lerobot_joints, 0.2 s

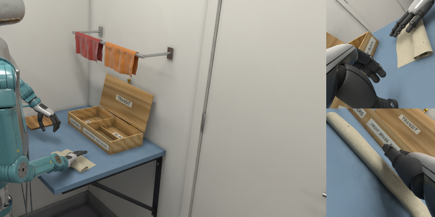R joints 2 11 -50 80 -31 -13 41, 352 33 773, 33 26 -91, 70 58 41, 30, tips 56 104 75, 27 144 97, 5 154 102. L joints 1 79 -52 121 4 -13 49, 298 283 888, 11 -9 -99, -77 62 -14, 44, tips 15 -17 124, 21 -76 126, 4 -77 125. Torso joints 425. Base. Camera -52 -1382 1675, 49 80 -36, 87 -49 9
{"right_j1.pos": 2.0, "right_j2.pos": 10.9, "right_j3.pos": -49.6, "right_j4.pos": 79.9, "right_j5.pos": -31.4, "right_j6.pos": -12.5, "right_j7.pos": 40.9, "right_grip.pos": 31, "right_thumb_x.pos": 55.5, "right_thumb_y.pos": 103.9, "right_thumb_z.pos": 74.6, "right_index_x.pos": 26.9, "right_index_y.pos": 143.5, "right_index_z.pos": 96.8, "right_middle_x.pos": 4.6, "right_middle_y.pos": 153.5, "right_middle_z.pos": 101.5, "left_j1.pos": 1.4, "left_j2.pos": 78.8, "left_j3.pos": -52.1, "left_j4.pos": 120.9, "left_j5.pos": 4.3, "left_j6.pos": -13.4, "left_j7.pos": 49.0, "left_grip.pos": 46, "left_thumb_x.pos": 14.9, "left_thumb_y.pos": -17.3, "left_thumb_z.pos": 124.4, "left_index_x.pos": 21.0, "left_index_y.pos": -76.5, "left_index_z.pos": 125.6, "left_middle_x.pos": 3.9, "left_middle_y.pos": -76.6, "left_middle_z.pos": 125.3, "t1.pos": 424.9, "forward.pos": 0.0, "left.pos": 0.0, "turn_left.pos": 0.0}

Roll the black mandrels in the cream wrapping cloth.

{"right_j1.pos": 1.2, "right_j2.pos": 10.0, "right_j3.pos": -48.3, "right_j4.pos": 78.1, "right_j5.pos": -32.7, "right_j6.pos": -10.5, "right_j7.pos": 40.8, "right_grip.pos": 31, "right_thumb_x.pos": 55.3, "right_thumb_y.pos": 104.0, "right_thumb_z.pos": 73.6, "right_index_x.pos": 26.6, "right_index_y.pos": 143.6, "right_index_z.pos": 96.3, "right_middle_x.pos": 4.8, "right_middle_y.pos": 153.0, "right_middle_z.pos": 101.4, "left_j1.pos": 1.5, "left_j2.pos": 78.7, "left_j3.pos": -52.2, "left_j4.pos": 120.9, "left_j5.pos": 4.4, "left_j6.pos": -13.4, "left_j7.pos": 48.9, "left_grip.pos": 47, "left_thumb_x.pos": 14.9, "left_thumb_y.pos": -17.3, "left_thumb_z.pos": 124.7, "left_index_x.pos": 20.9, "left_index_y.pos": -76.9, "left_index_z.pos": 125.6, "left_middle_x.pos": 4.0, "left_middle_y.pos": -77.0, "left_middle_z.pos": 125.1, "t1.pos": 424.9, "forward.pos": 0.0, "left.pos": 0.0, "turn_left.pos": 0.0}
